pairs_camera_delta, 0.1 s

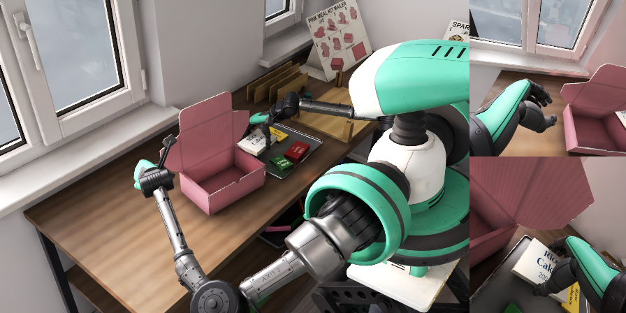R 78 -56 1651, -6 78 63, -82 -40 42, 84, tips 15 -3 125, 21 96 126, 4 96 126, -13 95 122, -28 93 108. L -191 45 1252, 37 14 92, 87 29 -39, 26, tips 15 -27 124, 21 -67 125, 4 -67 125, -13 -68 122, -28 -70 109. Base. Camera 998, -1 -80 -60

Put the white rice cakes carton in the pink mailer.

R: position x=+0 y=-17 z=-14 rotation rx=+0.1 ry=-0.1 rz=+0.1 grip=-15 thumb thumb_x=-1 thumb_y=+11 thumb_z=+1 index index_x=+0 index_y=-5 index_z=+1 middle middle_x=+0 middle_y=-3 middle_z=+0 ring ring_x=+0 ring_y=-2 ring_z=+0 little little_x=+0 little_y=+1 little_z=+0 | L: position x=+0 y=+0 z=-1 grip=-1 thumb thumb_x=+0 thumb_y=+0 thumb_z=+0 index index_x=+0 index_y=+0 index_z=+0 little little_x=+0 little_y=-1 little_z=+0 | base forward=+0 left=+0 turn_left=+0.0
